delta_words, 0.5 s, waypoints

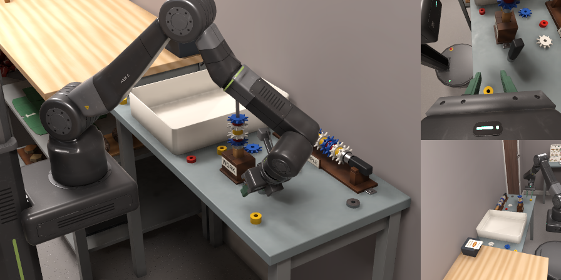R 76 903 1371, -30 75 58, 89 0 46, 44. Base. Camera 979, -2 49 87, 100 4 0

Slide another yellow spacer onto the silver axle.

R right 2 down 39 near 32 tipaway 0 B500500500
